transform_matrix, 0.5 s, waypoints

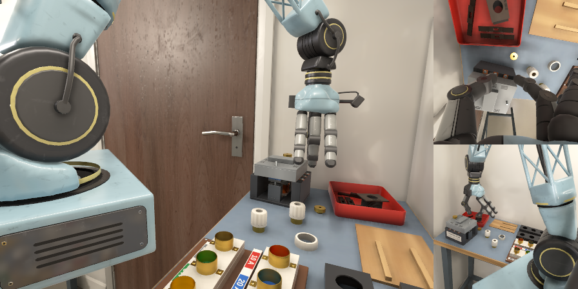R 611 -27 135, -3 -2 -100, -80 -61 3, 33, tips 0 -29 176, 30 124 157, 0 27 178, -30 125 157. Camera 88 -397 264, 53 83 -17, 84 -54 0
matrix: 0.606 -0.795 -0.028 0.611 -0.796 -0.605 -0.020 -0.027 -0.001 0.034 -0.999 0.135; gripper: 0.033; thumb: 0.000 -0.029 0.176; index: 0.030 0.124 0.157; middle: 0.000 0.027 0.178; ring: -0.030 0.125 0.157

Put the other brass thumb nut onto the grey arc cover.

matrix: 0.750 -0.661 -0.022 0.599 -0.662 -0.749 -0.022 -0.066 -0.002 0.031 -1.000 0.047; index: 0.030 0.125 0.157
